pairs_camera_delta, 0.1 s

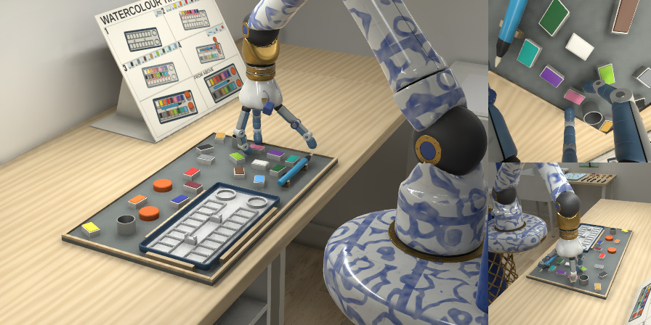R 35 -37 1706, 1 91 42, -93 -15 33, 101, tips 0 -112 126, 28 16 147, -28 16 147. Base. Camera 716, 0 -91 -42

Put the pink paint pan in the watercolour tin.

position x=+0 y=+0 z=+0 rotation rx=+0.1 ry=+0.0 rz=+0.0 grip=-2 thumb thumb_x=+0 thumb_y=+0 thumb_z=+0 index index_x=-4 index_y=-2 index_z=+0 middle middle_x=+4 middle_y=-3 middle_z=+0 | base forward=+0 left=+0 turn_left=+0.0
